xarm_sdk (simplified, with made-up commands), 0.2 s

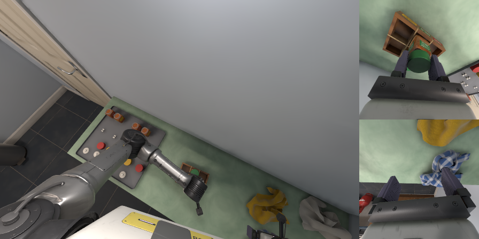R 50 -400 170, 0 0 -100, 0 -100 0, 94. L 164 -65 127, 0 0 -100, -29 96 0, 46. Base. Head 15 69. Camera 214 14 883, 35 9 -93, 26 -97 0
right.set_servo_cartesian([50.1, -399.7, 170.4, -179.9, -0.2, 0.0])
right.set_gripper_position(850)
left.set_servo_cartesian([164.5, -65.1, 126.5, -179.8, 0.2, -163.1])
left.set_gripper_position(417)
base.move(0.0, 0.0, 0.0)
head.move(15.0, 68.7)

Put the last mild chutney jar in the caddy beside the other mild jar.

right.set_servo_cartesian([50.1, -399.6, 170.7, -179.9, -0.2, 0.0])
left.set_servo_cartesian([164.5, -65.3, 125.9, -179.8, 0.2, -163.1])
left.set_gripper_position(328)
base.move(0.0, -0.1, 0.0)
head.move(15.1, 68.7)
